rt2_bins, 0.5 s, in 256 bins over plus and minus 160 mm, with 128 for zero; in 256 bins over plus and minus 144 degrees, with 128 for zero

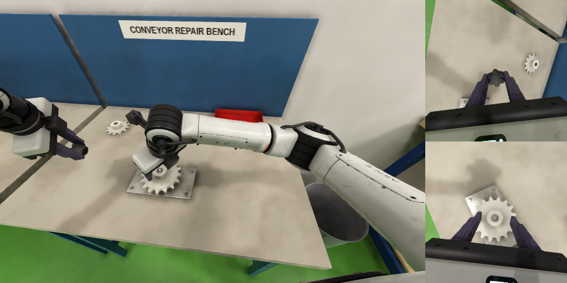R 465 112 83, 32 27 -91, 65 -76 0, 76. L 526 349 146, 39 10 -91, 90 15 41, 40. Base. Head -9 45. Camera 151 -12 497, 70 -10 -71, -15 -99 0

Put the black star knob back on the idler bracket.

0 127 60 171 128 129 120 103 113 69 127 126 135 128 194 128 128 128 128 128
